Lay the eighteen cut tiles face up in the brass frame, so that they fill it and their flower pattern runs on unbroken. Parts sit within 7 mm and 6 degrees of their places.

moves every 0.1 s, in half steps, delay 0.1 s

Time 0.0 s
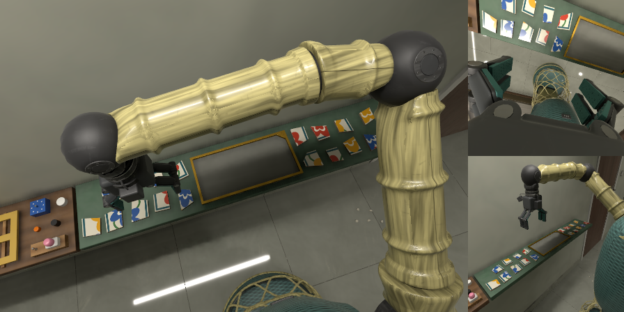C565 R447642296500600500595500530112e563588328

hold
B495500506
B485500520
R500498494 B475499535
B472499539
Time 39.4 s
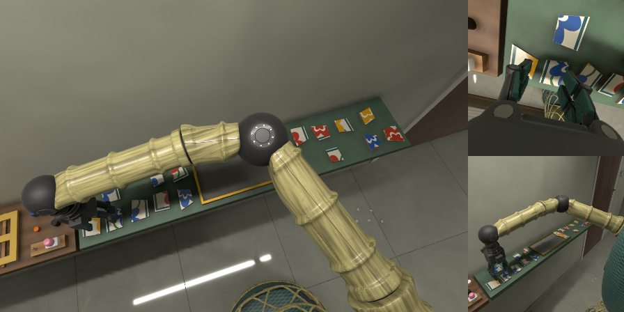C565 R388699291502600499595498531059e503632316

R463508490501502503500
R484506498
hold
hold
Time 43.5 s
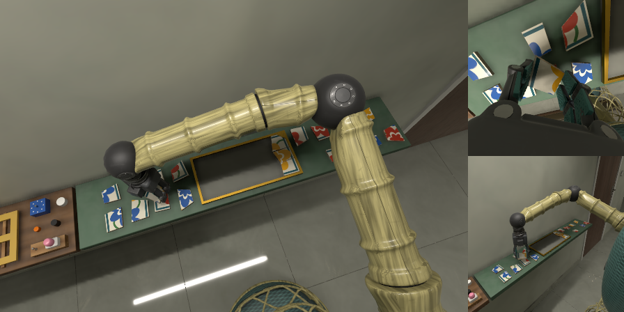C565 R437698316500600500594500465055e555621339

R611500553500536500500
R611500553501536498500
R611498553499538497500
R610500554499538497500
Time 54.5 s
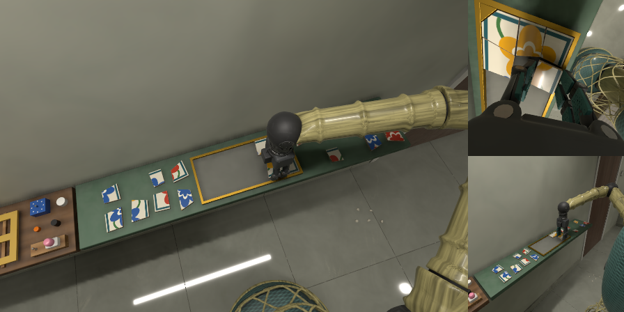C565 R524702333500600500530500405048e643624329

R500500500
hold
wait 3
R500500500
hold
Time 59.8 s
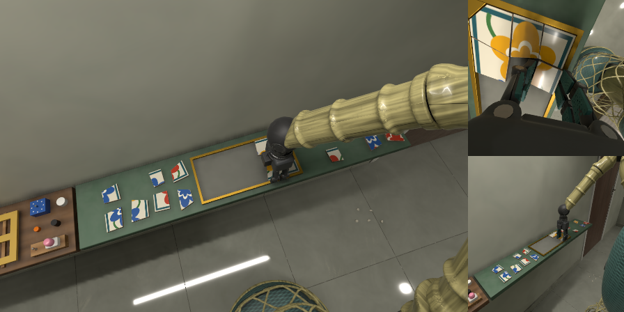C565 R524706332500600500530500405058e594557293

R506488502500498500500
R516478508500492500500
R547472528500476500500
R579470547500462500500e613528506
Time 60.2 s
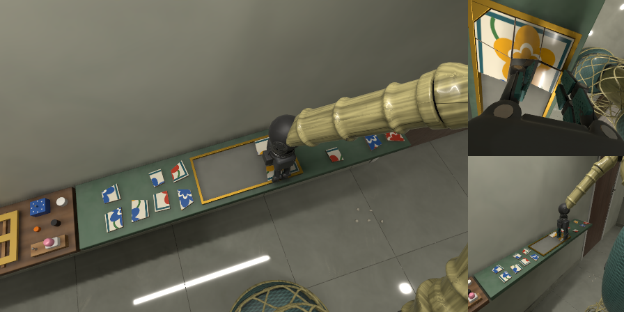C565 R526704333500600500533500405051e598557292

R598476558500452500500e628540506
R603484562500448500500e630550506
R602490564501446498500e624558506
R606498566501446498500e614560505
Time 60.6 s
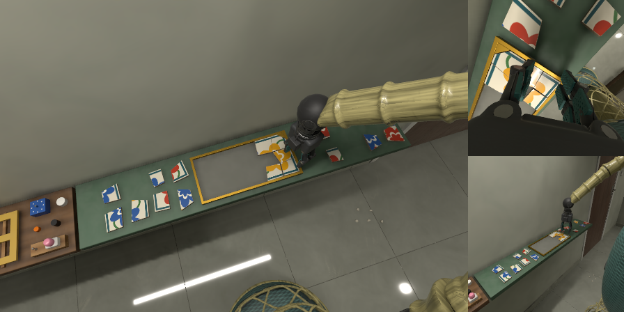C565 R545698345500600500561500421051e625566294

R606500566501446498500e604562501
R606500566501448498500e598564496
R604500563501448498500e590566493
R606502564501446498500e584566493
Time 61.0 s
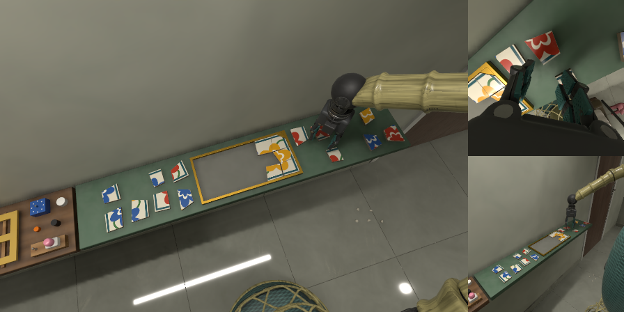C565 R570698361500600500589500455051e655583293

R606500566501446498500e576566492
R606500566501446496500e565564492
R602504564501448496500e556562493
R595506560501452498500e546556496
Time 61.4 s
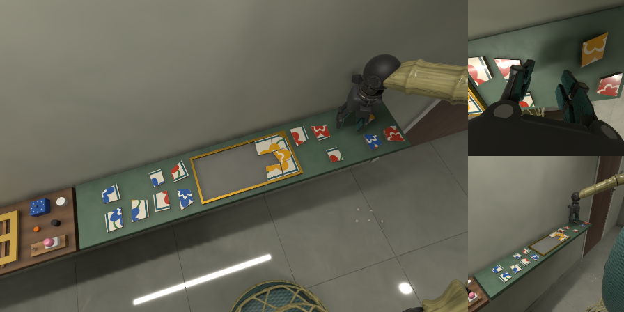C565 R593698375500600499600500493051e670598292

R578506549501460498500e535544498
R559506537503470499500e522530500
R533506521503482499500e510516502
R514504509501492498500e503508503
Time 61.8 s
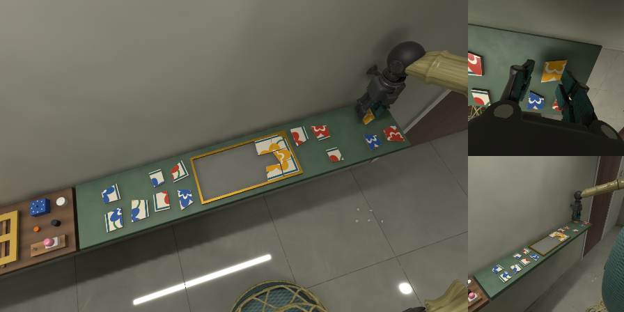C565 R609700384500600499598500520051e676606291

hold
R500500500501498498500
R498498499
hold
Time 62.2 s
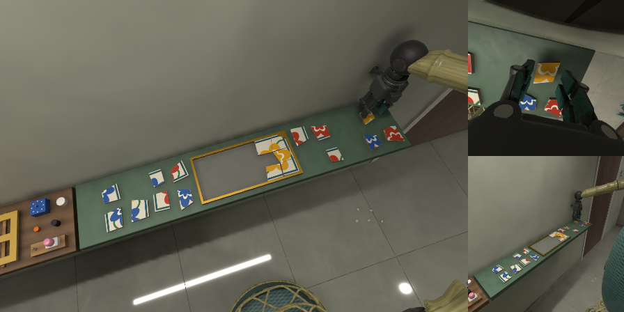C565 R610701385501600500597499522051e676606292

hold
hold
hold
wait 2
R498508499
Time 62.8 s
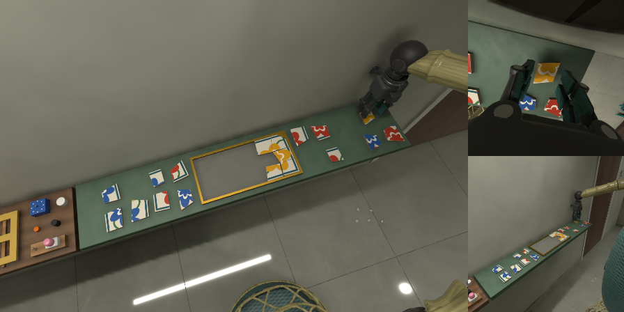C565 R609700385501600500597499523051e676606292

R499518497
R499526497
R500526500
R500522500
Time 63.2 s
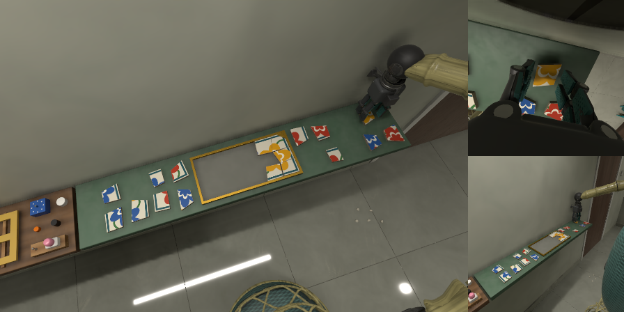C565 R609705385501600500597499523051e676608293

R498516499
R498510499
hold
hold
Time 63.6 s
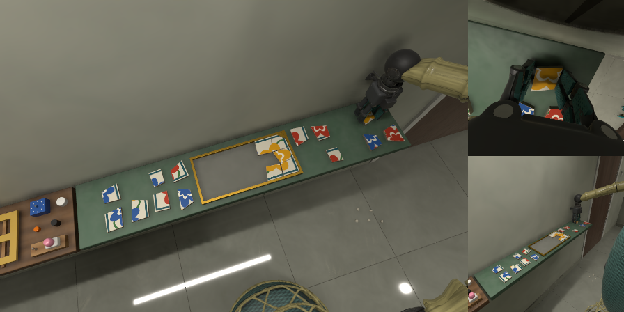C565 R610708385501600500597499523051e676609294

R499498497500500500488
hold
hold
hold
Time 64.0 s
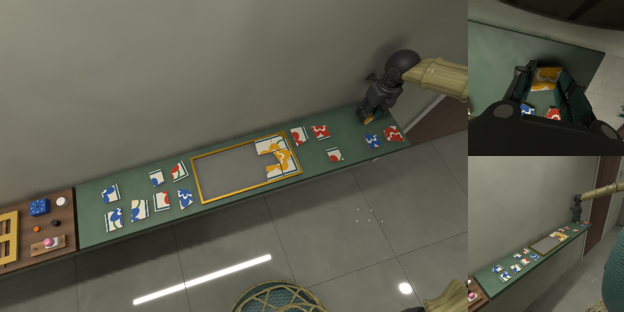C565 R610708385501600500597499523043e676609294

hold
R498492499500500500495
R498484499
R498476499
R500472500
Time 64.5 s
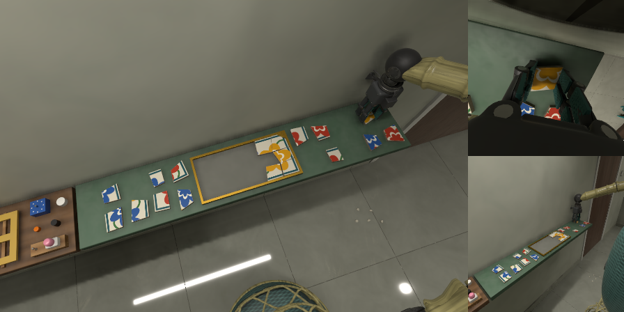C565 R609706385501600500597499523043e676608293

R500480500
hold
hold
R493492495502504501500
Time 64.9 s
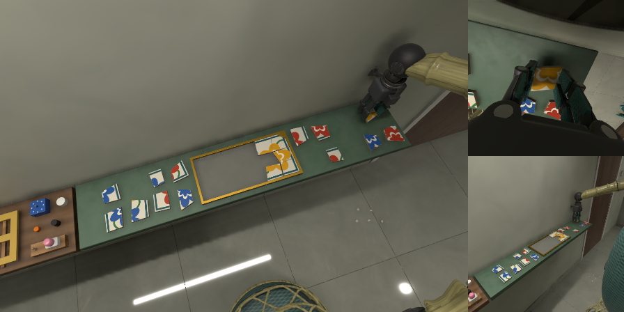C565 R610703385501600499597499523043e676608292

R480484490502510501500
R449480476500526500500e471460502
R418480463498540499500
R398482453501550498500
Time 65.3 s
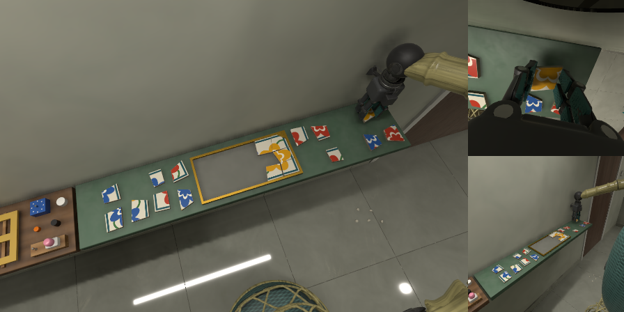C565 R603700382501600500600499509043e671600293

R390484446500554500500
R388490445499556502500e427434513
R391496448499556502500e418434514
R391500450499556502500e411436515
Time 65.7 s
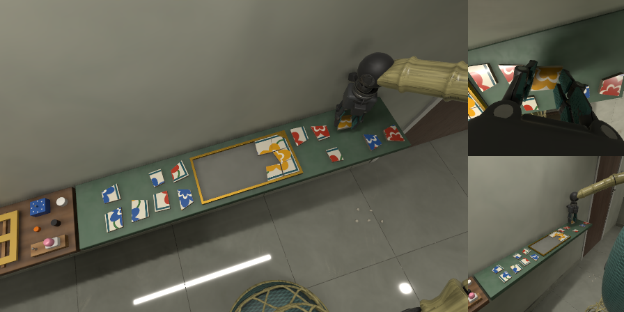C565 R579698371502600500595498470043e654585296

R389498449499556502500e405438513
R388498447499556502500e398440510
R388498447501558503500e393442505
R389498447501558503500e389444501
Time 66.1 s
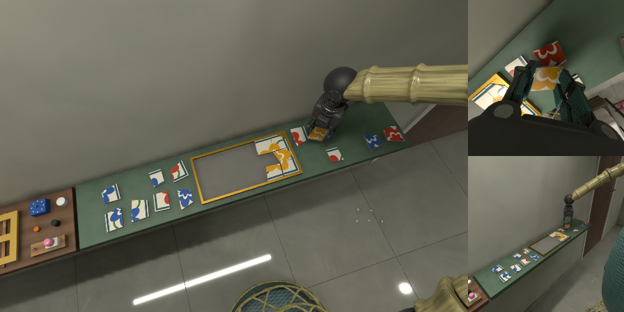C565 R556698360502600500575499434043e632572298

R389498447499556502500e384448497
R392504451499554502500e380456495
R398508453499552502500
R416512462499542502500e425488506
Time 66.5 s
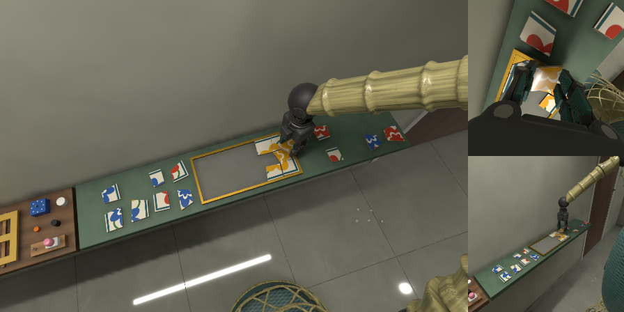C565 R533699349502600500542500409043e605562297

R438514472499532502500e455502513
R465514485499520502500
R484510492
R493504497499502502500
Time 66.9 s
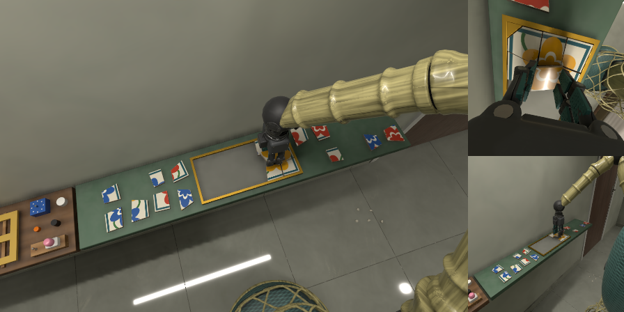C565 R521702343501600500522500403043e597562298

hold
hold
R500498500
hold
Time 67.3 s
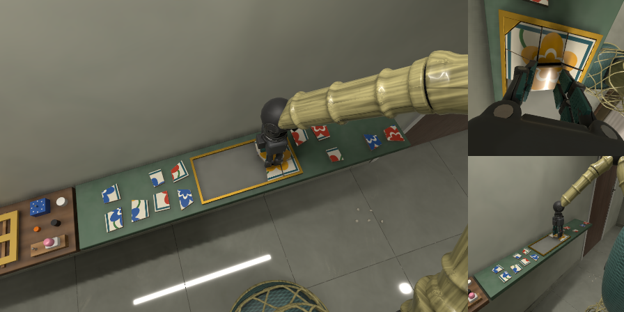C565 R521702343500600499522499402043e598562299

R500504500
R500508500
R500510500
R500510500502502501500
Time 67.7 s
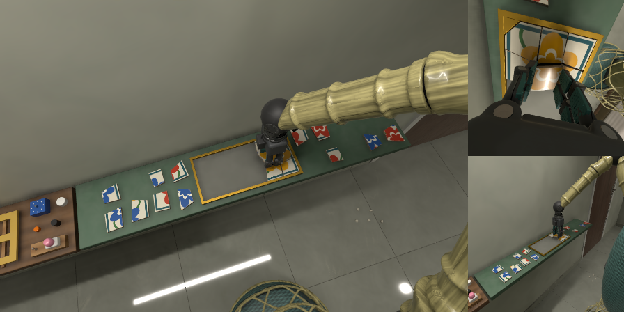C565 R521703343500600499522499402043e597563299

R500510500
R499508497
R499506497
R500504500
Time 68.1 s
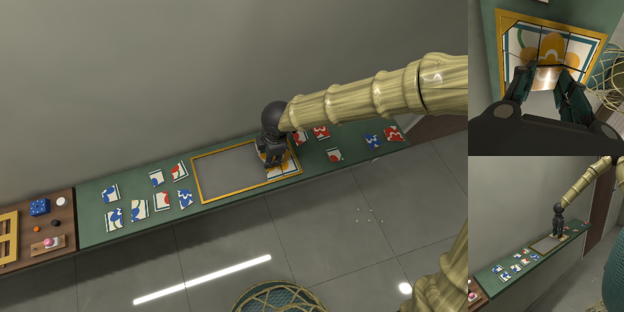C565 R521705343500600500521500402043e596563300

hold
hold
hold
R499500497500500500514
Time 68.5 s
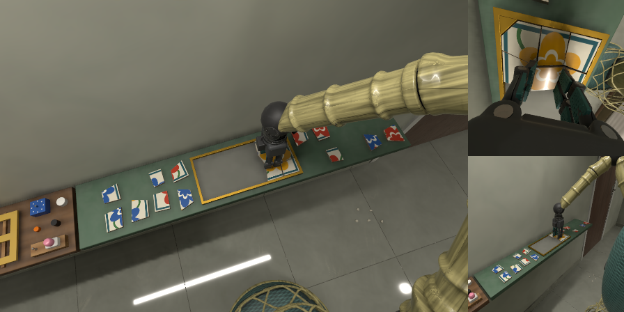C565 R521706343500600500521500402043e596563300

R498500499500500500504
R496494499
R491482496
R471474493500498500518
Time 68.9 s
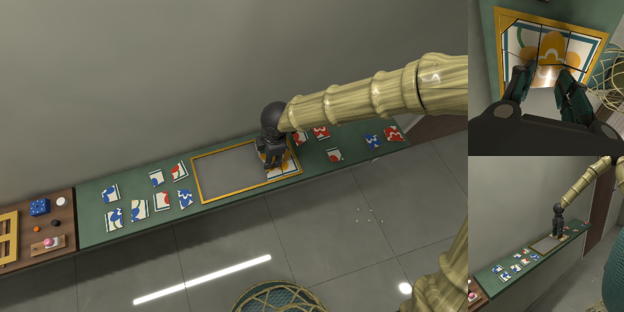C565 R521705343500600500521500402047e596563300

R438470487
R411474481e459506512
R399480479e446510518
R396486480500498500500e431508512
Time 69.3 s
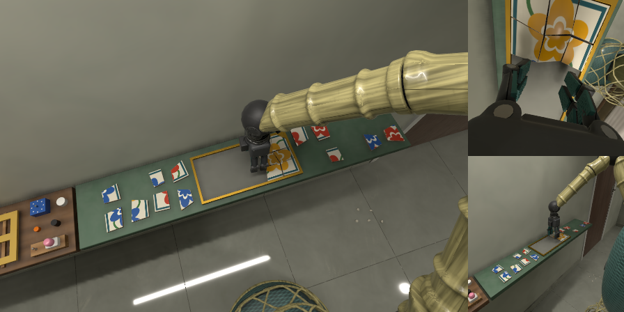C565 R503699340500600500522500402065e588563301

R397494478e420508508
R395498477500498500500e417510505
R394500479e417512505
R395500477499498502500e432524517
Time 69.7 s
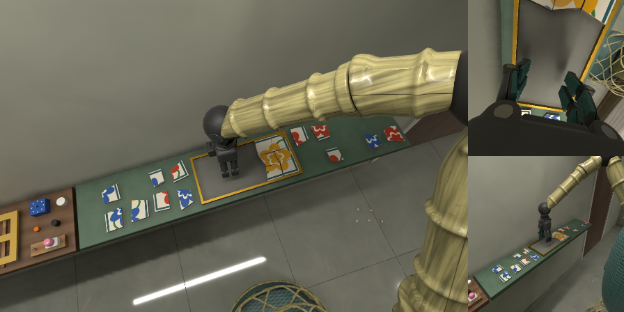C565 R481698335501600500523500403065e570565302

R395500477e441532527
R396500480
R397500478
R395500477502498501500e419522495
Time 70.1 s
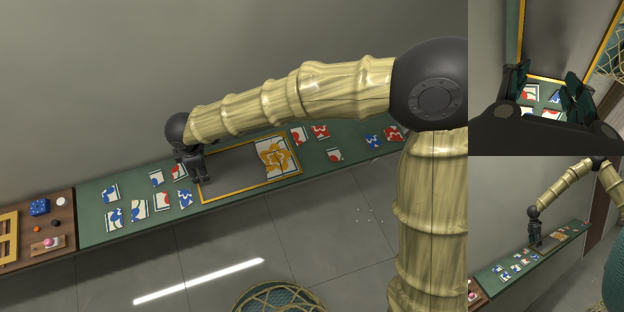C565 R459698330501600500524500403065e555571305

R395500477e427534507
R397502478499498502500e436546516
R398502481499498502500
R396500480
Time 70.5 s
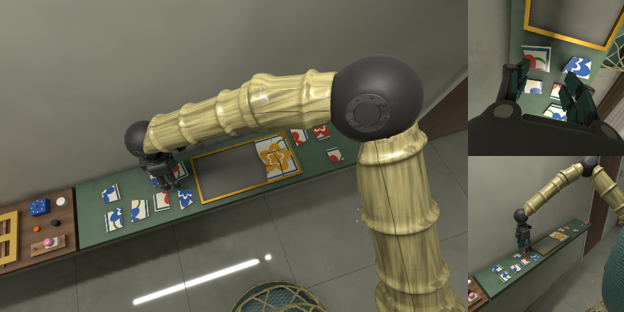C565 R439699326501600500525500403065e543577307

R393498477501498503500
R396500476499498502500e431552506
R397500478e432560511
R398504481500498500500e433570513
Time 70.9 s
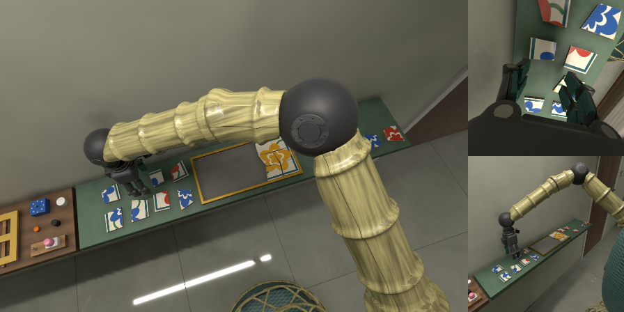C565 R414698321501600500526499404065e523590307

R401506480e432570504
R413510482501498503500e441568503
R430510486e452556501
R456510492
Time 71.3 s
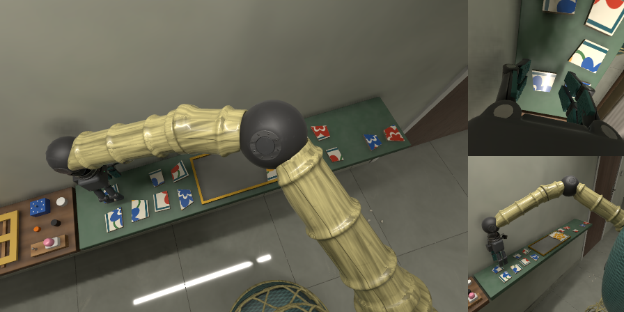C565 R395700317501600500528499404065e509605308

R478508496
R493506497
hold
hold
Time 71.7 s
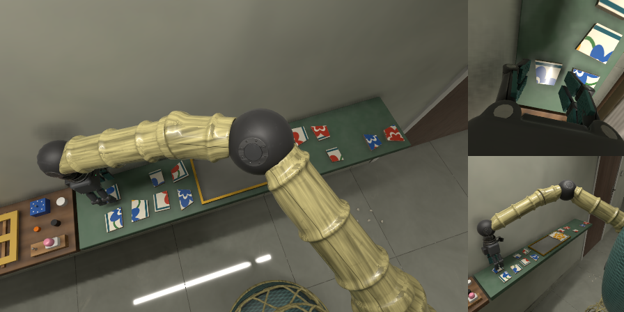C565 R392701316500600500528500404065e507607307

hold
R500498500
hold
hold
R502500501
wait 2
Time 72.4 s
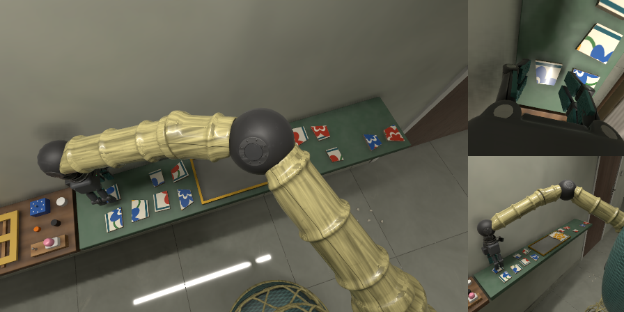C565 R392701316500600500528500404065e507607307

hold
R500510500
R500520500
R498526499
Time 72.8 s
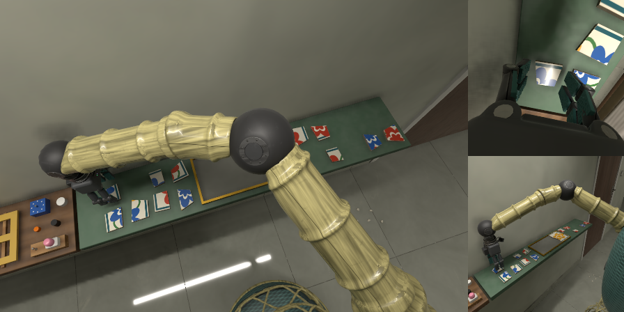C565 R392703316500600500528500404065e507608307

R498526499
R501524498
R501518498
R500510500
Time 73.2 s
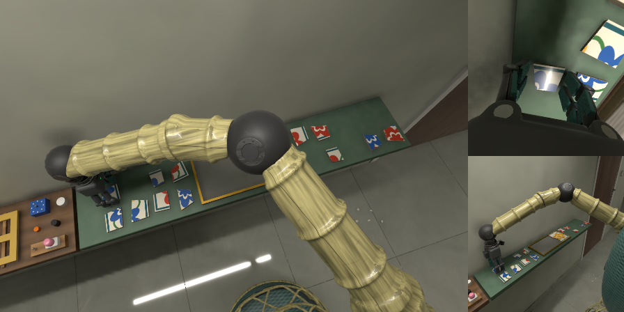C565 R392708316500600500528500404065e506610308

R500504500
hold
R502500501500500500488
hold
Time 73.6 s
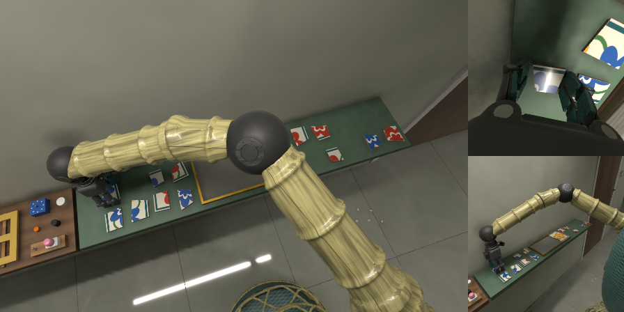C565 R392709316500600500528500404064e506610308

hold
hold
R500498500
R500492500500500500496
R500486500
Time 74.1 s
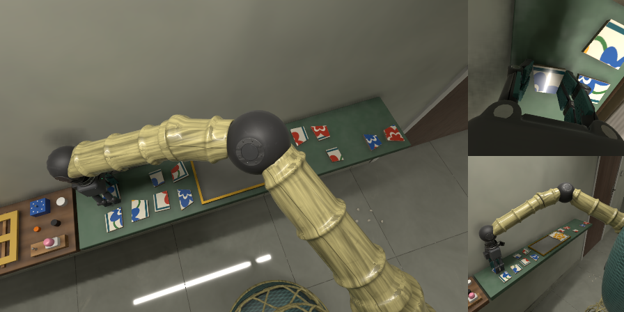C565 R392709316500600500528500404056e506610308

R500476500
R501474498
R501482498
R499494497
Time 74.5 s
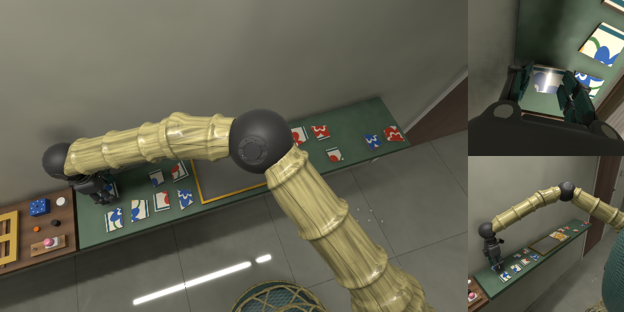C565 R392704316500600500528500404056e507608308

hold
hold
R500498500
hold
R504496501500498500500
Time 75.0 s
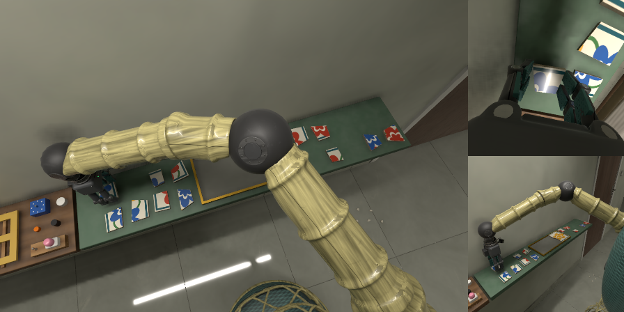C565 R392704316500600500528500404056e507608308

R510490502500496500500
R529482509500488500500
R558478517500478500500e553470524
R582480527500470500500e575466535
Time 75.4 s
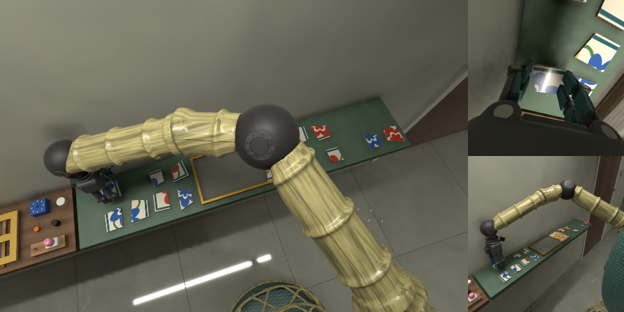C565 R398701318500600500537500407056e513604311

R595484532500466500500e587470541
R599492531499464497500
R599496533499462497500
R598498530499462497500
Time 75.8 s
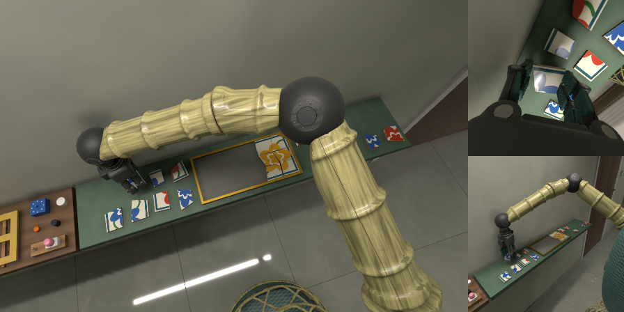C565 R419699325500600501560501420056e533600320

R598498530498464499500
R598500531499464497500e592496533
R599500531499462497500e592496528
R598500531501462498500e595500525
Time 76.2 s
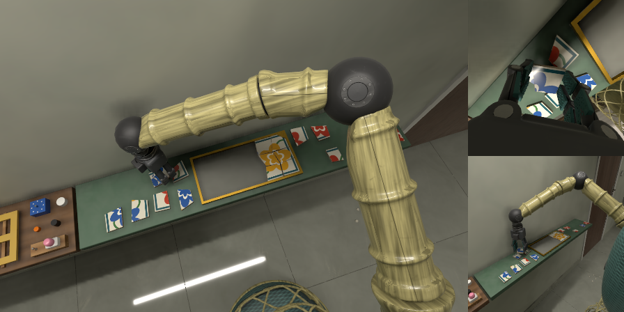C565 R440699332500600500580500439056e553599328

R597500532500462500500e598506524
R599500533499464497500
R599498533499464497500
R598498530499462497500
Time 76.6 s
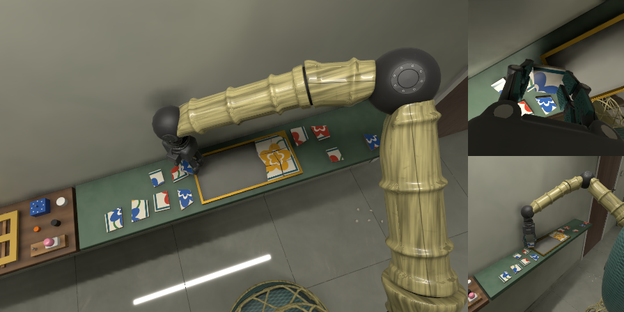C565 R458699338500600500592500460056e570600331

R598500530501462498500
R598500530501464498500
R598500530498464499500
R595502532498464499500
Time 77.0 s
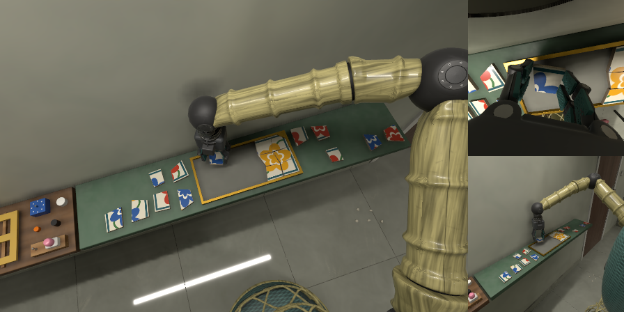C565 R482698345500600500600500491056e597605334

R593506531501464498500e589518495
R582510527501468498500
R563514520501476498500
R542514514501484498500
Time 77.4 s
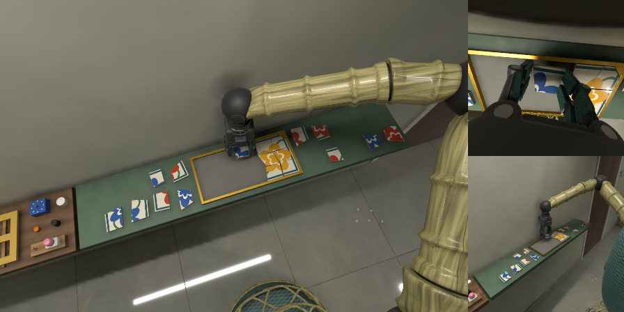C565 R499701351500600500599500514056e614609334

R521512508501492498500
R506506502
R500502500
R500500500500500500500
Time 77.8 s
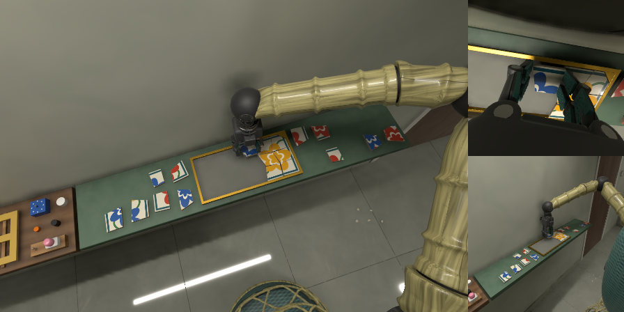C565 R502702352501600500598499518056e616610334

hold
hold
R498504499
R501508498
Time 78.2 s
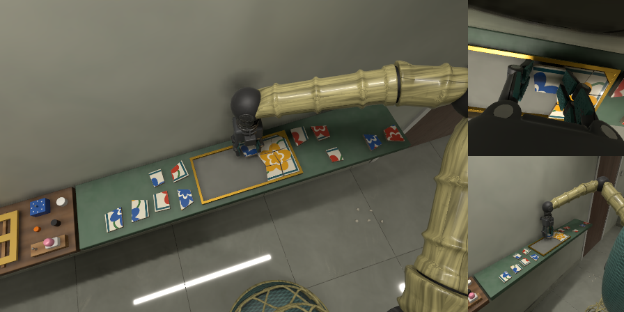C565 R502703352501600500598499518056e617611334

R501510498
R500510500
R500510500
R500508500
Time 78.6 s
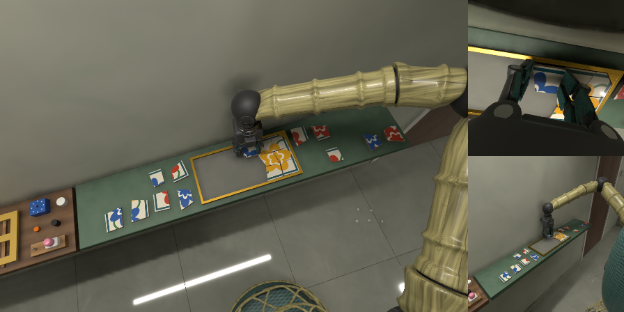C565 R502705352501600500598499518056e616612334

R500506500
R499502502
R499500502
R500500500
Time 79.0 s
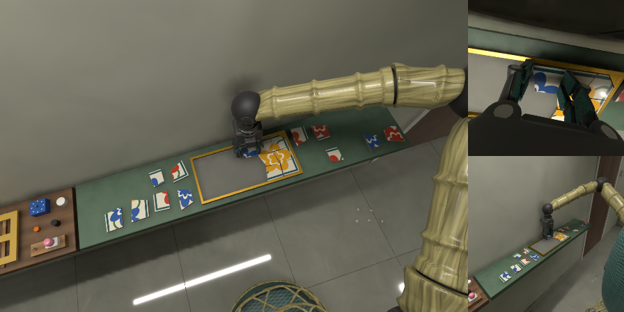C565 R502706353501600500598499518056e616612334

R500500500
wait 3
R500500500500500500514
R500500500500500500503
R497494497
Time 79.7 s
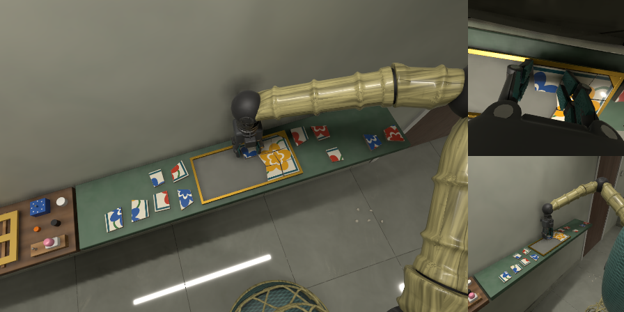C565 R503706353501600500598499518069e616612335

R491482495
R472472483
R444470466
R420472451
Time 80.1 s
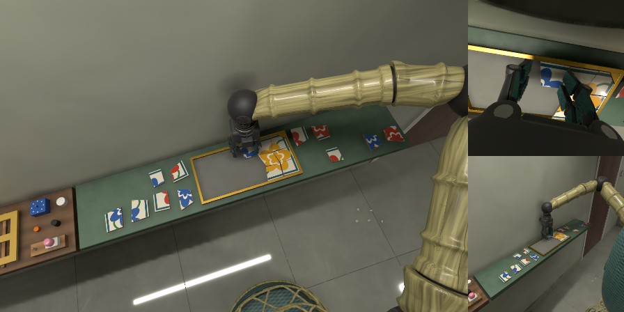C565 R497701349501600500598499518059e611609334

R410478444
R408486444
R406494443
R406498443
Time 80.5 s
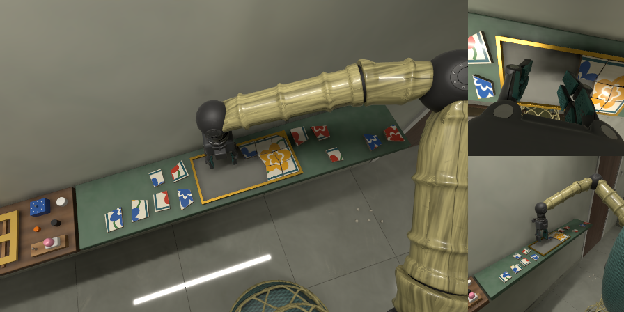C565 R480698338501600500598499518059e597605335

R406500443
R408500444
R408500444499502502500
R408500444e405494485
